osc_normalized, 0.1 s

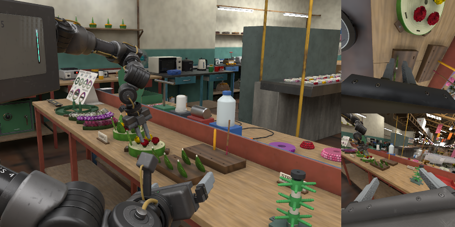R 641 -182 1123, 11 99 -7, 93 -8 36, 110. L 328 458 997, 24 26 -94, 64 68 35, 22. Camera 771 -732 1397, -26 94 -23, 96 27 1

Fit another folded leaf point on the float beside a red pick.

[0.000, 0.000, 0.000, 0.000, 0.000, 0.000, -1.00, 0.055, -0.040, -0.010, 0.007, -0.008, 0.038, 0.61]
